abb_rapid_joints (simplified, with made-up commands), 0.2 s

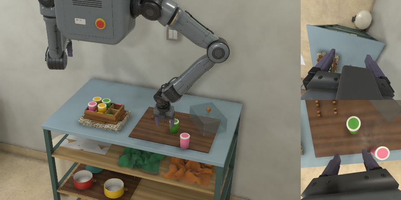R joints 18 60 -117 110 36 -46 -107, 118 -285 124, 32 2 -95, 5 -100 -1, 66. L joints -1 3 22 105 14 -105 57, 386 416 277, 1 -1 -100, 100 3 1, 94. Torso joints 772. Base. Camera -1598 -791 1288, 82 28 -50, 32 -95 0
T_ROB_R: MoveAbsJ [18.3,60.3,-117.4,110.4,36.1,-45.8,-106.6], v10, fine, tool0;
T_ROB_R: g_MoveTo 66.2;
T_ROB_L: MoveAbsJ [-1.5,2.5,21.7,105.0,13.9,-104.8,56.8], v10, fine, tool0;
T_ROB_L: g_MoveTo 94.0;
Set_torso [771.6];
Set_base [0.0,0.0,0.0];

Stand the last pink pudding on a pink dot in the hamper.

T_ROB_R: MoveAbsJ [16.9,65.1,-116.5,108.2,34.2,-41.1,-99.5], v300, fine, tool0;
Set_base [0.0,0.1,0.0];
